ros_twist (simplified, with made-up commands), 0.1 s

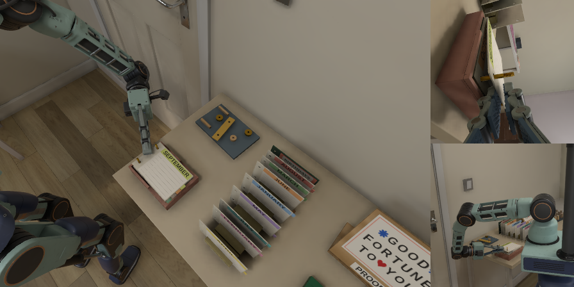R 319 -279 60, -82 -56 -14, -8 -13 99, 8. Base. Camera 56 -579 676, 49 17 -86, 35 -94 2

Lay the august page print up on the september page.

twist: {linear: {x: 0.074, y: 0.053, z: 0.097}, angular: {x: -0.15, y: -0.19, z: 0.04}}
gripper: {position: 0.009}
cmd_vel: {linear: {x: 0.000, y: 0.000}, angular: {z: 0.00}}
